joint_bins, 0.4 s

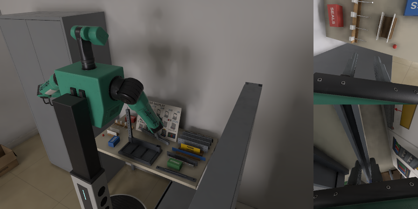R joints 31 3 -55 52 11 -96 146, 537 -139 52, -11 -49 -86, 97 -23 1, 20. L joints 10 64 -44 121 34 -65 -38, 447 350 237, 35 -1 -94, -94 2 -35, 36. Torso joints 923. Base. Camera -706 -856 1149, 76 44 -48, 49 -87 -4

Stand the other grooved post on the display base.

125 135 133 148 132 117 127 1 128 128 128 128 128 128 128 83 128 128 128 128
